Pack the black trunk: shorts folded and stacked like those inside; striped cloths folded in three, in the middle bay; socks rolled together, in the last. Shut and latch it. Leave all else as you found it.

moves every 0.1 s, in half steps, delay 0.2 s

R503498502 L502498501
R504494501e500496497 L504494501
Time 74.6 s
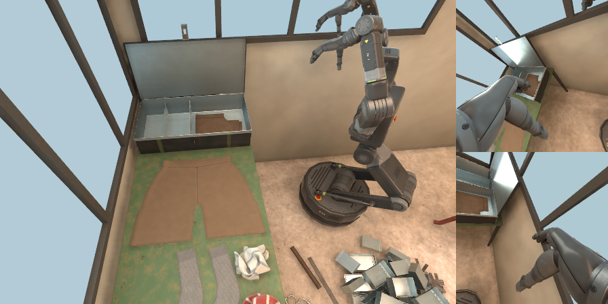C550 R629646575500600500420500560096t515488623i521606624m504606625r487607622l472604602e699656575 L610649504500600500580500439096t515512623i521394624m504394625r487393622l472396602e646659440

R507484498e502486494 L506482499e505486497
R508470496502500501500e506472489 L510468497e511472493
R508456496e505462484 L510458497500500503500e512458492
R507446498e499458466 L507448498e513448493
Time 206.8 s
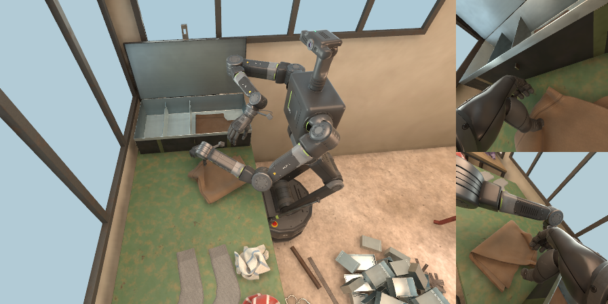C550 R513736466487598488426482435053t515513625i521581625m504580625r488581622l473583610e509688562 L462774463500600500548500412063t515492624i521414626m504414625r487414622l473412609e539739408

L502438484503494502500
L506430477506494502500
L508428468508494503500
L511434457508494503500
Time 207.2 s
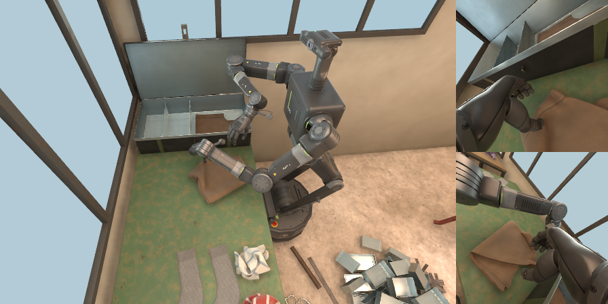C550 R513736466487598488426482435053t515513625i521581625m504580625r488581622l473583610e509688562 L462765461499600501550502414063t515492624i521414626m504414625r487414622l473412609e539738406

L514438447505494504500
L517440437506496502500
L518446430508496503500
L519452425508496503500
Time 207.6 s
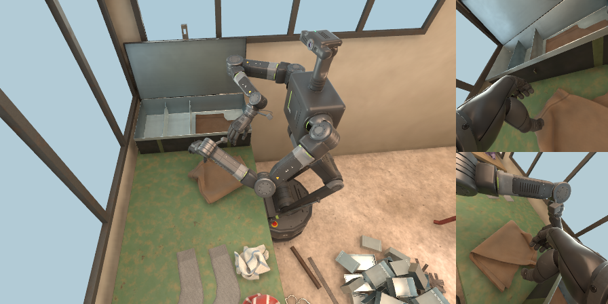C550 R513736466487598488426482435053t515513625i521581625m504580625r488581622l473583610e509688562 L464752452495600506554507416063t515492624i521414626m504414625r487414622l473412609e540736399

L521462425505494504500e527500460
L521468425505494504500
L522476428505496504500
L523478426504498501500
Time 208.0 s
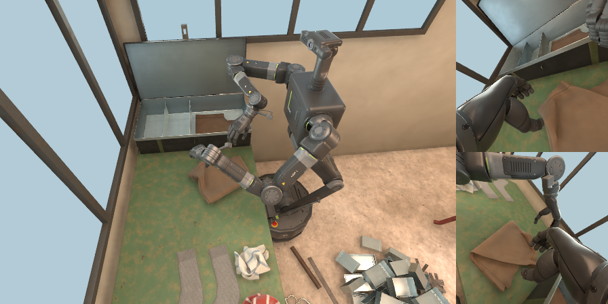C550 R513736466487598488426482435053t515513625i521581625m504580625r488581622l473583610e509688562 L467743437492599510556513418063t515492624i521414626m504414625r487414622l473412609e545735389

L523482423504496501500
L524486425
L521492438502498501500
L516494454
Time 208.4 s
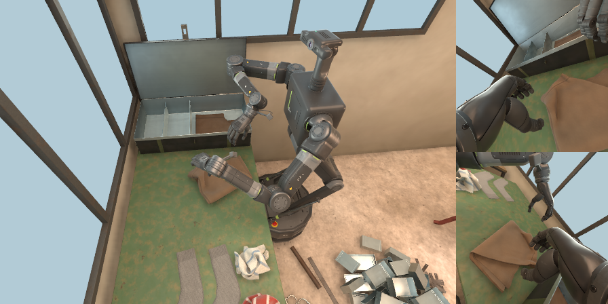C550 R513736466487598488426482435053t515513625i521581625m504580625r488581622l473583610e509688562 L471739421490599514558517420063t515492624i521414626m504414625r487414622l473412609e551735381

L509496476500498500500
hold
hold
hold
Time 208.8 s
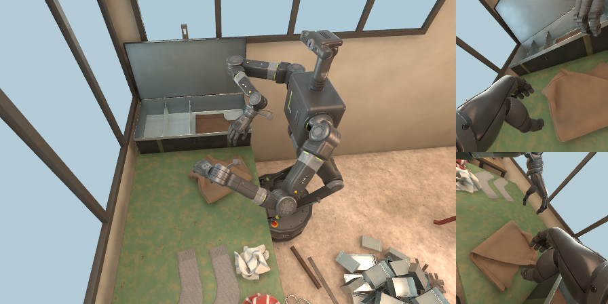C550 R513736466487598488426483435053t515513625i521581625m504580625r488581622l473583610e509688562 L474738413490598514559517421063t515492624i521414626m504414625r487414622l473412609e556734376

hold
L503498502
hold
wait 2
R507504491499502502500t500502500i500499500m500499500r500497500l500497499 L507504498502502501500t500494500i500504500m500505500r500505500l500506500
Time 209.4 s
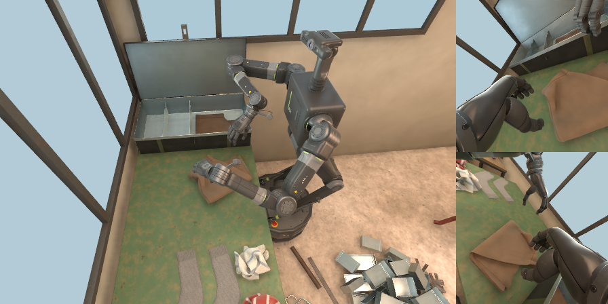C550 R513736466487598488426482435053t515513625i521581625m504580625r488581622l473583610e509688562 L474738413490599514559517421063t515492624i521414626m504414625r487414622l473412609e556734375

R514512476499506502500t501508499i500496500m500498500 L512510492
R525522459499510502500t500503500i500498500r500498500l500500499 L517520482503504502500t500495500i500504500m500505500r500505500l499505500
R530530447499514504500t500505500i500497500m500498500r500499500l500500501e482528407 L517526478503504502500t500496500i500504500m500504500r500504500l499502500
R532536444499514504500t500498500i500499500l500500501e487532400 L519534479503504502500i500504500
R528538448498514503500t500498500l500499500e497534408 L517536482503506502500t500493500l500501500
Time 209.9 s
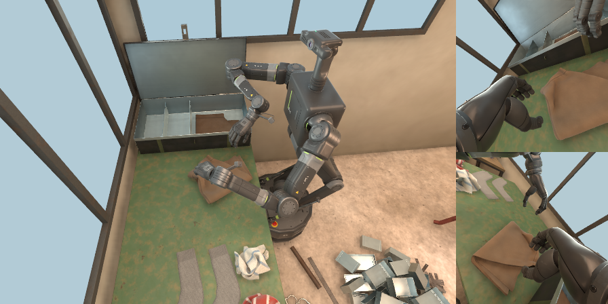C550 R515738461486598488424481438046t515518624i521578625m504579625r488579622l473580609e507691554 L476741411489598515558519420053t515487624i521418626m504419625r487419622l473419609e559735375

R526540454498516503500 L514538488505506504500t500499500
R525540459496516505500 L512538492503506502500
R523544462496514505500 L511542493503504502500
R520546465498514503500 L508542493503504502500
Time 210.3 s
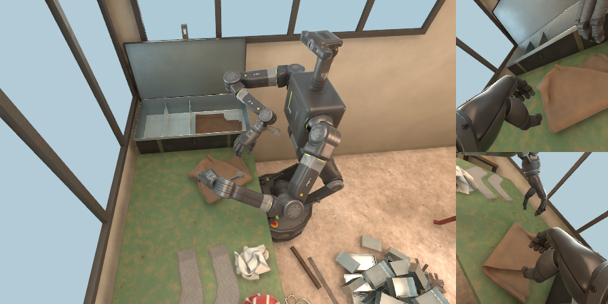C550 R521746450483598489418479446046t515516624i521577625m504577625r488578622l473580609e506698535 L479748407488598518554522419045t515482624i521422626m504422625r487422622l472420609e564739373

R518548471498514503500e523556449 L505544497503504502500
R518548474498514503500e528570458 L504546498503506502500
R515552478498510503500e531574474 L503548502503504502500
R512554482e534574486 L501550506
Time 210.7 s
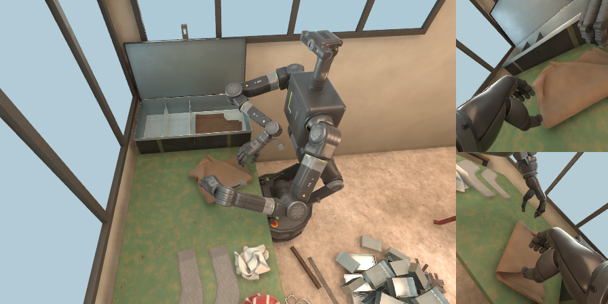C550 R525756442479597489414476455046t515516624i521577625m504577625r488578622l472580609e509708523 L480758406487597521551525418047t515483624i521422626m504422625r487422622l472420609e568742374

R510558485e537574499 L497550510
R508560486500500500500e540576504 L496552512
R506552492e539568508 L496546512
R502536497e533552511 L495532509
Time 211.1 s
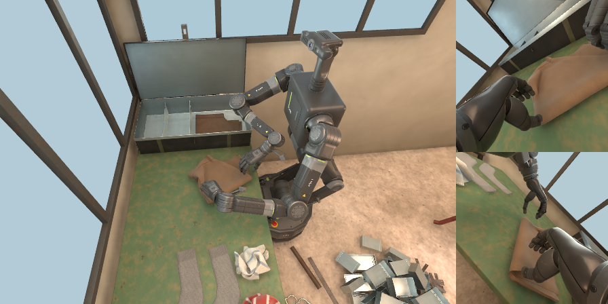C550 R527767438477597489412475459046t515516624i521577625m504577625r488578622l472580609e516723519 L480768406486596523549527417047t515483624i521422626m504422625r487422622l472420609e570745377

R503518500e519530508 L498516506
R502506501 L499504504
hold
hold
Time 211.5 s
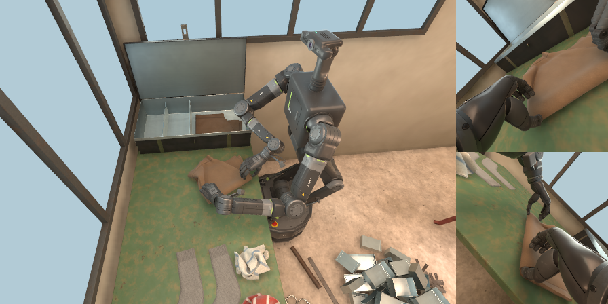C550 R528776436477597490412475460046t515516624i521577625m504577625r488578622l472580609e522734521 L479776408486596523549527417047t515483624i521422626m504422625r487422622l472420609e570747379

hold
hold
L502498501
R502496501
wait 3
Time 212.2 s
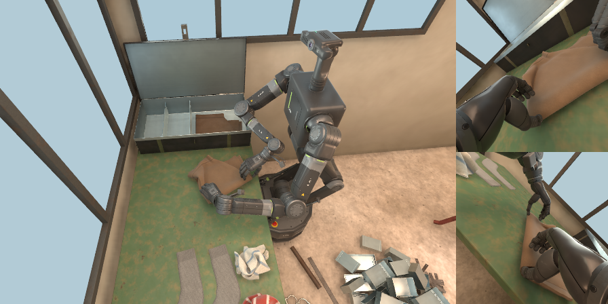C550 R528776436477597489412475459046t515516624i521577625m504577625r488578622l472580609e522734521 L479776408486596523549527417047t515483624i521422626m504422625r487422622l472420609e570747380

R502502504 L500502503
R502506504e512516504 L500506503
R500514503e518524507 L500512503
R502516501e518524507 L502516501
R502518501 L502518501
R502518501 L502518501
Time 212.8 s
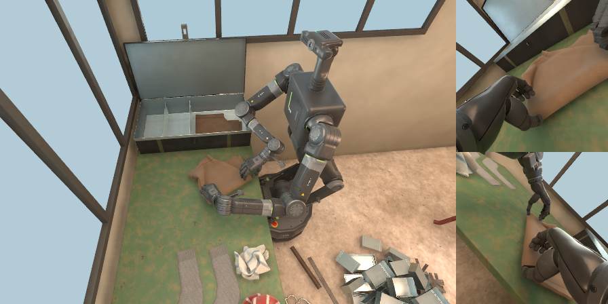C550 R528777436477597489412475459046t515516624i521577625m504577625r488578622l472580609e524737523 L479777408486596523549527417047t515483624i521422626m504422625r487422622l472420609e570747380

R502518504 L502514501
R505516507 L502510504
R502496504500500500500 L501496506
L501496506
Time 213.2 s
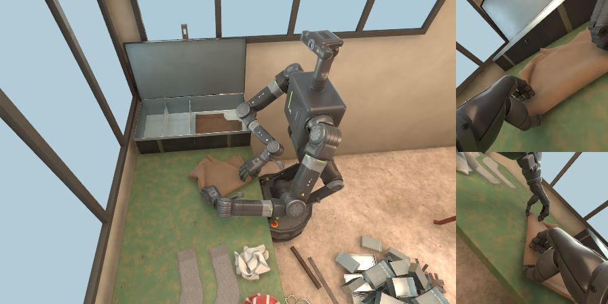C550 R527780436476597489412474459046t515516624i521577625m504577625r488578622l472580609e525738523 L479781407486596523549527417046t515483624i521422626m504422625r487422622l472420609e570748381

Lt500502501
Lt500501500
hold
R500498503500500500500e497494495
